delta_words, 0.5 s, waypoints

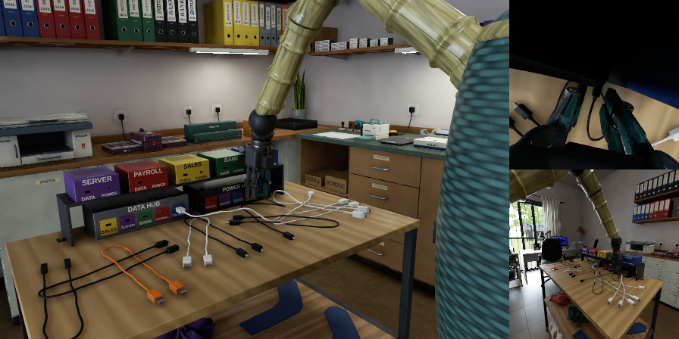R 1 347 1199, -9 99 13, 80 0 59, 32. Base. Camera 398, -1 23 97, 100 2 0

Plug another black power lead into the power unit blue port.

R right 6 up 28 near 24 tipnear 1 ccw 5 B500500500
